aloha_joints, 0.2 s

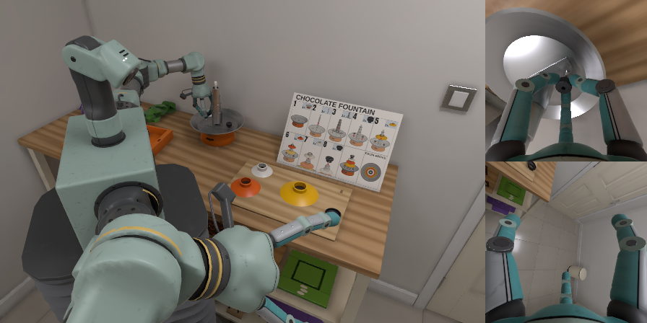R joints 95 116 -35 135 -88 92 -126, 258 -403 447, 80 19 -57, 46 -81 36, 142, tips 0 -82 147, 71 41 147, -71 41 147. L joints 85 86 -90 65 129 -99 -34, 372 682 115, 10 -9 -99, -73 68 -13, 20, tips 0 15 146, 17 -10 146, -17 -10 146. Torso joints 411. Camera 103 -636 820, 26 76 -59, 95 -32 0
[1.485, 1.493, -1.566, 1.140, 2.249, -1.727, -0.588, 0.14, 0.000, 0.015, 0.146, 0.017, -0.010, 0.146, -0.017, -0.010, 0.146, 1.658, 2.018, -0.611, 2.354, -1.533, 1.612, -2.196, 1.00, 0.000, -0.082, 0.147, 0.071, 0.041, 0.147, -0.071, 0.041, 0.147, 0.411]

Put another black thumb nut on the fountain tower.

[1.479, 1.481, -1.571, 1.130, 2.245, -1.747, -0.573, 0.04, 0.000, 0.005, 0.142, 0.002, -0.004, 0.139, -0.004, -0.004, 0.140, 1.658, 2.018, -0.611, 2.354, -1.533, 1.612, -2.196, 1.00, 0.000, -0.082, 0.147, 0.071, 0.041, 0.147, -0.071, 0.041, 0.147, 0.411]
